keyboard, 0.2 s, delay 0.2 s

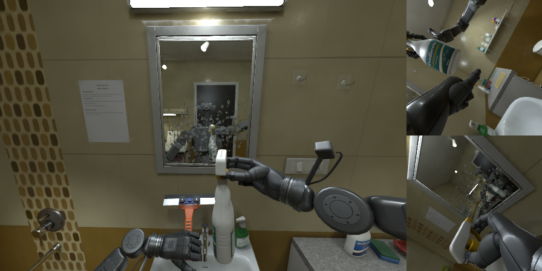R 60 159 338, -99 0 14, 14 0 99, 47, tips 13 15 124, 22 79 125, 4 76 125, -10 43 56, -22 41 51. L -13 504 371, 69 67 28, -72 62 31, 0, tips 69 -93 79, 22 -46 75, 5 -40 69, -11 -40 69, -29 -50 79. Base. Head 18 11. Camera 1544, 0 20 98, 100 0 0

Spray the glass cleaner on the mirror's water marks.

R> a9 f1 w1 q5 x10 thumb 0 -7 2 index 0 4 0 middle 0 4 0
